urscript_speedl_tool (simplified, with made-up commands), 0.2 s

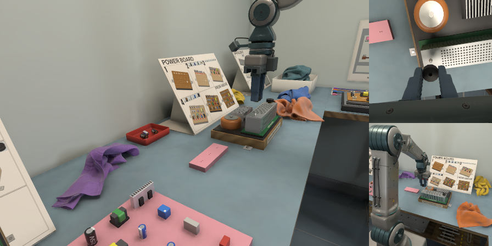R 214 151 620, -1 100 0, 64 0 77, 24. Base. Camera 1105, -1 35 94, 100 4 0

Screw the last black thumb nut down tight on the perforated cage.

speedl(in_tool([0.000, 0.001, 0.040, 0.00, 0.00, 0.00]), a=5)
rq_move(217)
set_base([0.000, 0.000, 0.00])
